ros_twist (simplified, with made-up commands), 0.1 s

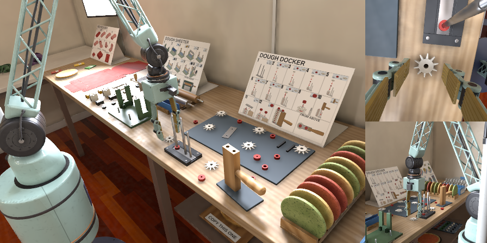R 517 -143 48, 0 0 -100, -100 4 0, 70. Camera -23 -1017 672, 50 71 -50, 76 -63 -13

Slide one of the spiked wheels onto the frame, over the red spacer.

twist: {linear: {x: 0.001, y: 0.000, z: -0.049}, angular: {x: 0.00, y: 0.00, z: 0.00}}
gripper: {position: 0.070}
